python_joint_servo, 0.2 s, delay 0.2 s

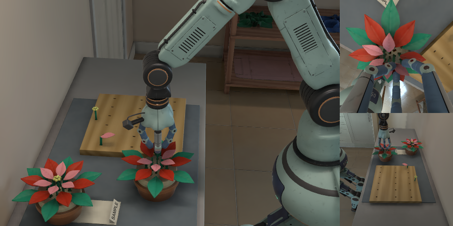R joints -6 16 115 -3 40 91, 406 41 148, -1 -2 -100, 12 -99 1, 19, tips 0 -9 146, 19 11 147, -18 10 147. Torso joints 254. Base. Camera 318 1021 976, 5 -81 -59, -100 -7 2
arm.servo_j([-0.105, 0.281, 2.015, -0.047, 0.702, 1.589])
arm.gripper.move(0.019)
arm.move_thumb(0.000, -0.009, 0.146)
arm.move_index(0.019, 0.011, 0.147)
arm.move_middle(-0.018, 0.010, 0.147)
torso.move(0.254)
base.move(0.000, 0.000, 0.000)

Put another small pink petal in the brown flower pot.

arm.servo_j([-0.146, 0.297, 2.011, -0.151, 0.703, 1.707])
arm.gripper.move(0.016)
arm.move_thumb(0.000, -0.009, 0.147)
arm.move_index(0.016, 0.009, 0.146)
arm.move_middle(-0.018, 0.010, 0.146)
